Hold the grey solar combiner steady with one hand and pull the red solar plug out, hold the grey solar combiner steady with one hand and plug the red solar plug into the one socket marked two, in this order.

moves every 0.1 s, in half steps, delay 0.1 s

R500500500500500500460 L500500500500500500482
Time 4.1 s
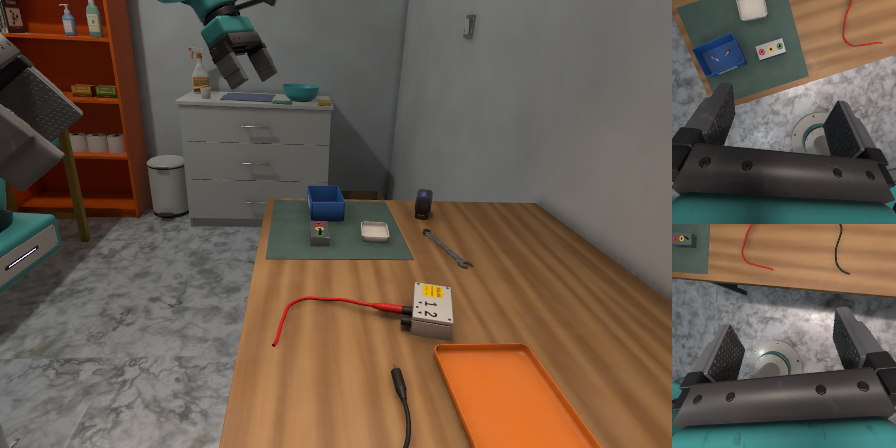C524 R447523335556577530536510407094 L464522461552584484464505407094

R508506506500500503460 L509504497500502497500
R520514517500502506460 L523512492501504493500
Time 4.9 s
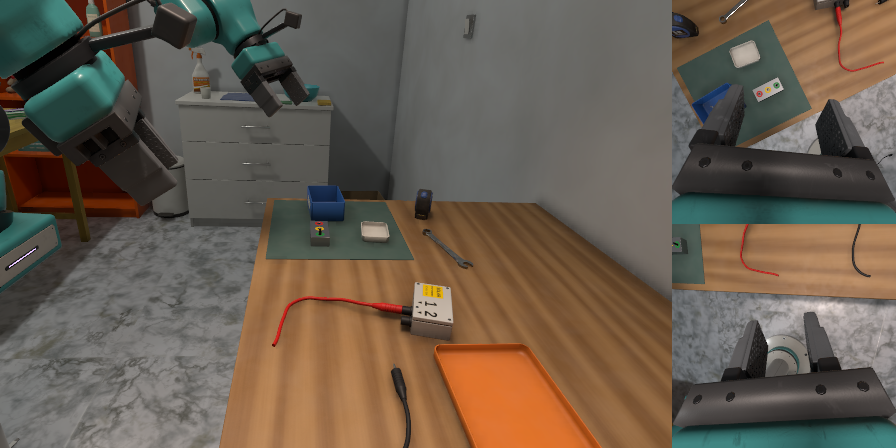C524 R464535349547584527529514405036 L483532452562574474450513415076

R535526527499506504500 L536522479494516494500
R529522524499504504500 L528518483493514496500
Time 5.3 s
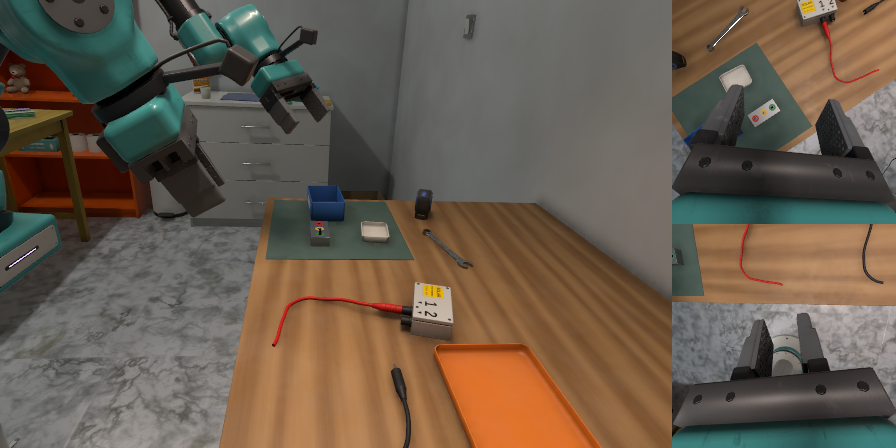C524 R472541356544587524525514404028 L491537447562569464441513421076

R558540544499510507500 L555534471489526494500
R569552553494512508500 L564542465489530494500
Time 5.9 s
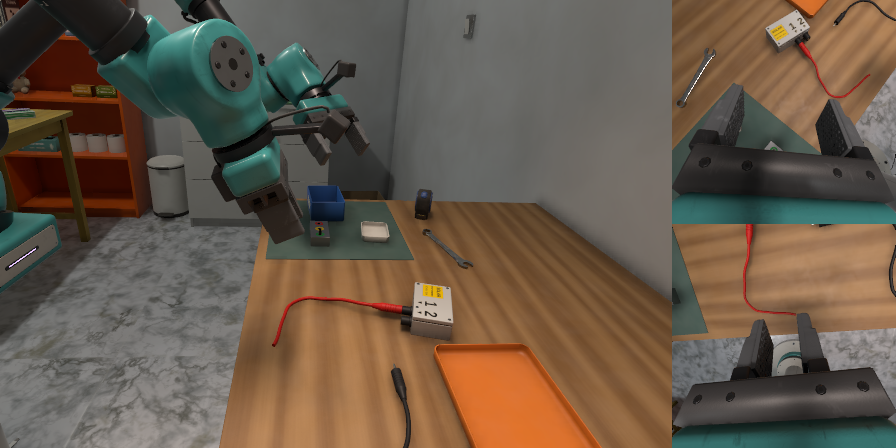C524 R492556371540590514511511401028 L510550437549562439419508442076

R576558552493516499500 L560548464494534503500
R573556549493516496500 L560548464497534503500
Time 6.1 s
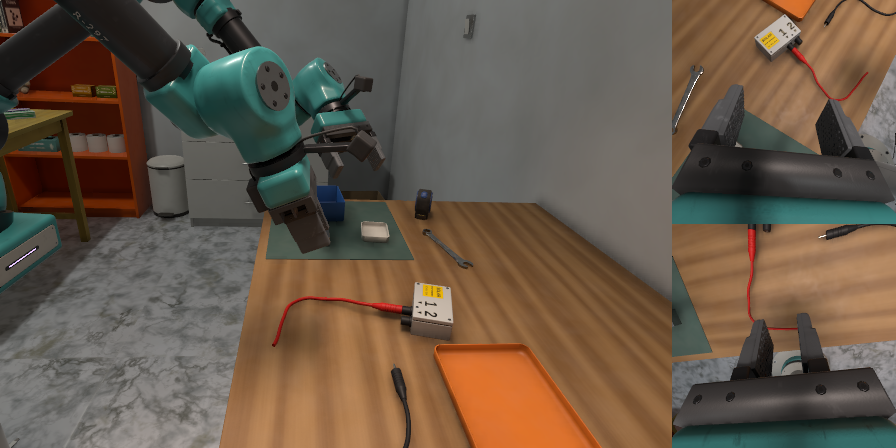C524 R503564378541591508504507400028 L518556432538561430410505456076

R573558549493518496500 L561552465499534504500
R574560547493518493500 L560556464501532507500
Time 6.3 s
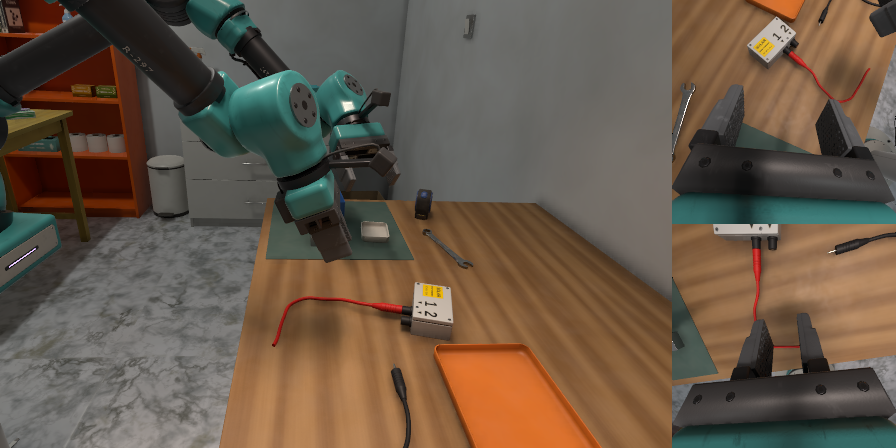C524 R511570384542591503497504400028 L524562428527561426405504469076

R569558542494516491500 L553552465504528504500
R565556540494516491500 L548550469507524504500
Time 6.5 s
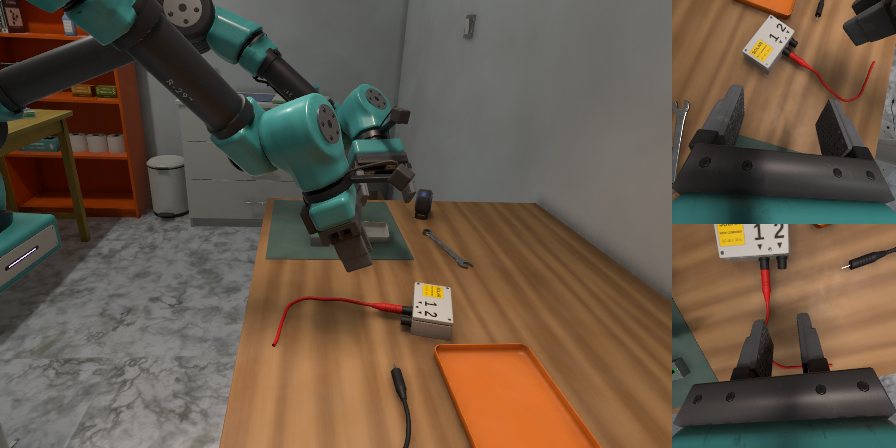C524 R516575387544590499492503400028 L529566425519563425403502477076

R559552537494516489500 L541544474507520504500
R548544529496512490500 L529536478507514504500
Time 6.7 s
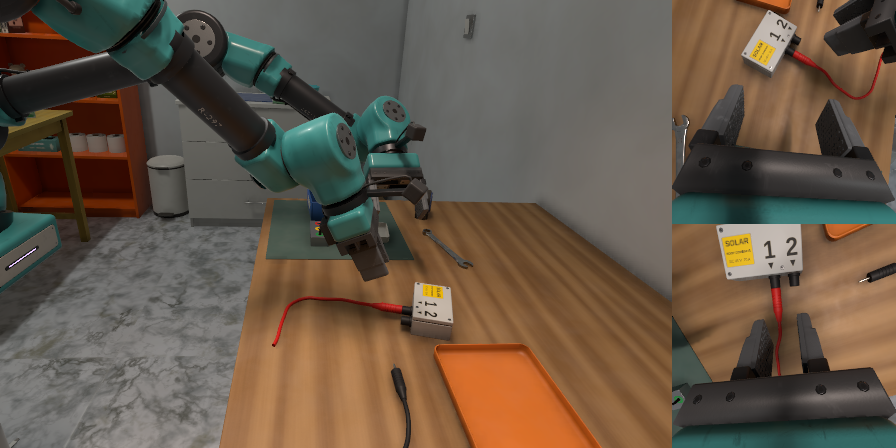C524 R523581392547588494486501401028 L534571422512565425401501486076

R535532519497508491500 L517526483507510501500
R520518512497506494500 L510514490
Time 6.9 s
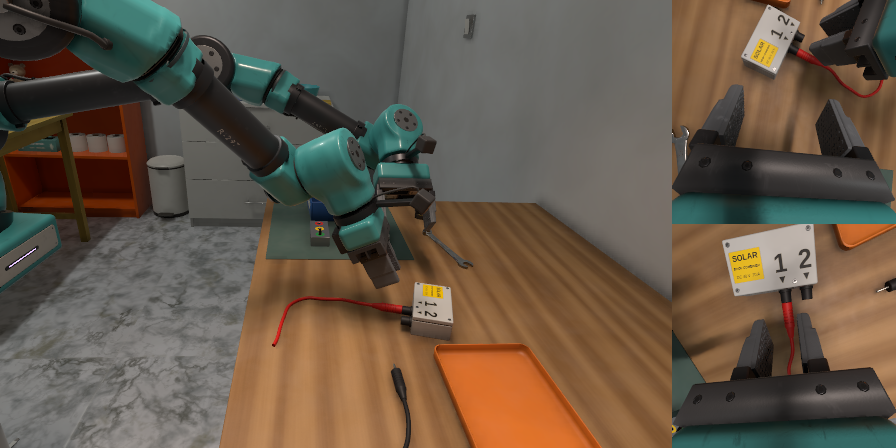C524 R528586395550586491482500402028 L537575419506568427400500491076

R510508504
L501500499500500500500
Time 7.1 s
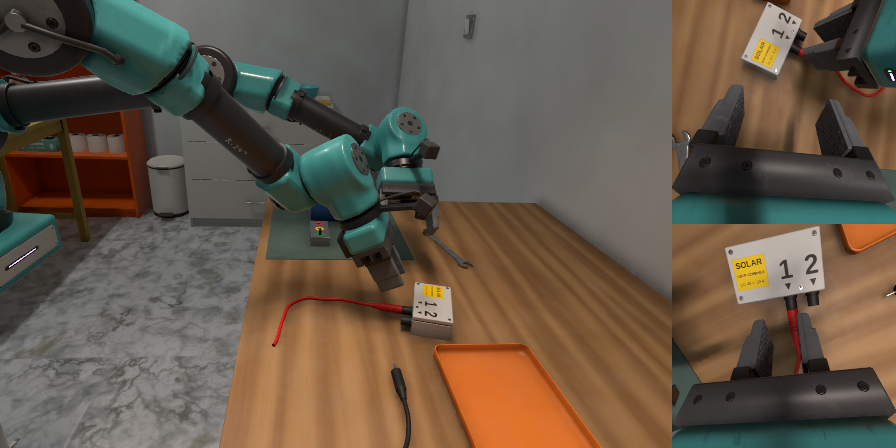C524 R530587396550586489480499402028 L537576419506568427400500492076

hold
hold
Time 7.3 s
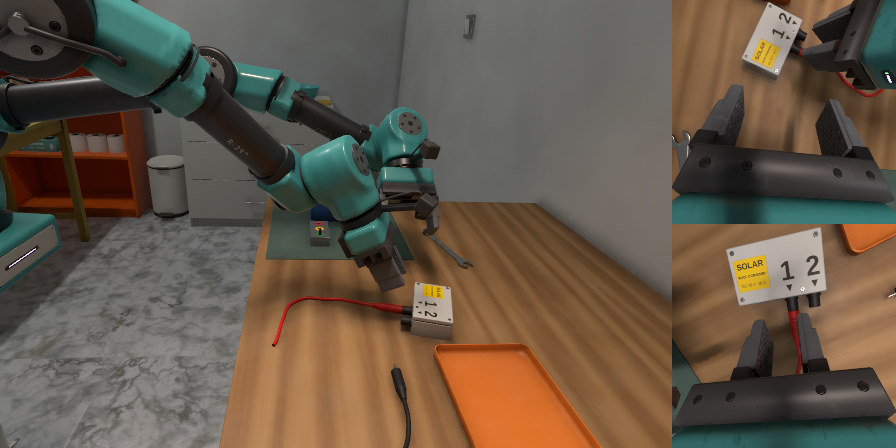C524 R530587396550586489480499402028 L537576419506568427400500492076

R497512494501500501500
R497528489503500506500
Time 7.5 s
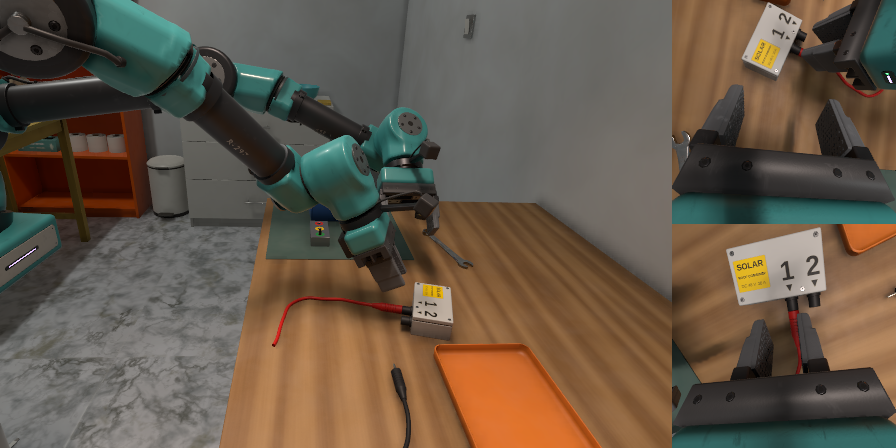C524 R529588395550586490480500402028 L537576419506568427400500492076

R497544486501500507500
R497546489501500507500
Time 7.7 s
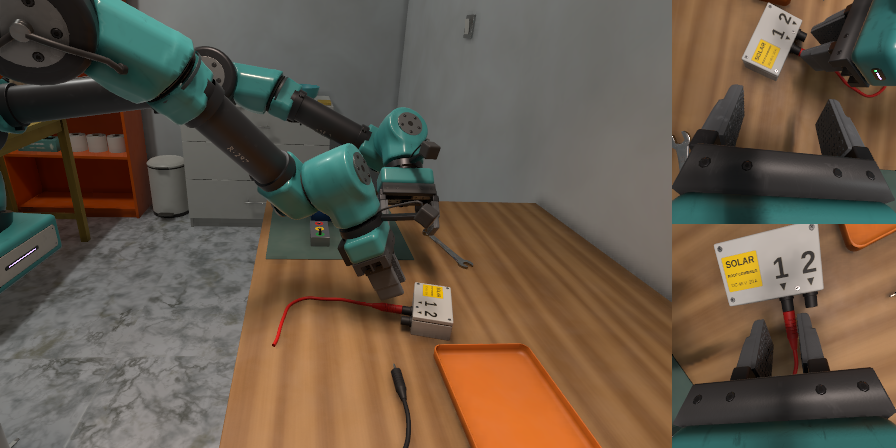C524 R529592394548587490480500402028 L537576419506568427400500492076

R499536493501500507500
R499526499
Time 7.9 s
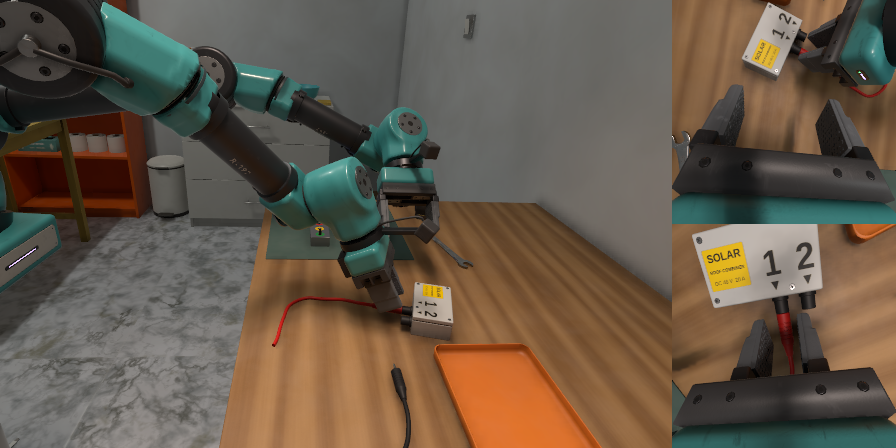C524 R529597393545589491480500402028 L537576419506568427400500492076

R500512500
hold
